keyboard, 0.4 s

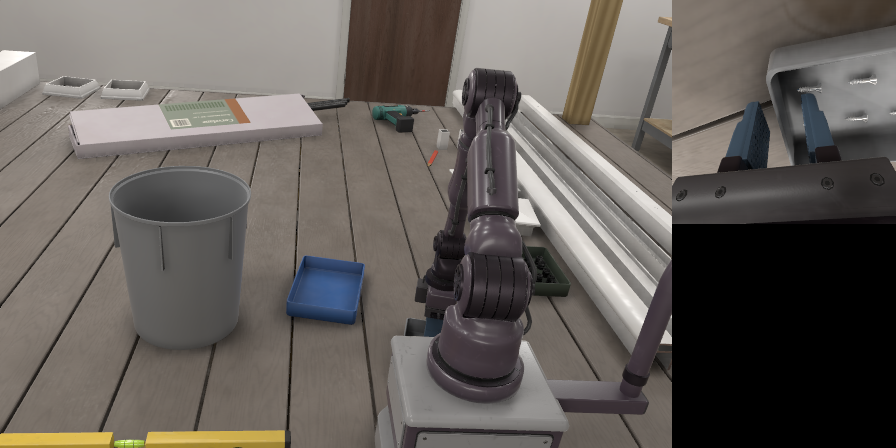R 246 698 963, 0 100 0, -19 0 -98, 32. Camera 723, 3 45 89, 100 -8 0

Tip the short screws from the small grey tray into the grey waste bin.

> x32
